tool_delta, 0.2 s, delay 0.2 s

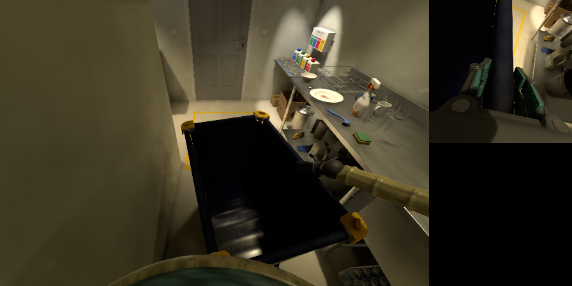R 518 777 657, -11 71 69, 99 7 9, 46. Base. Head 5 42. Camera 767, 0 67 74, 100 0 0

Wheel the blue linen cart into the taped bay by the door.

R502501501490500505490 B615500505
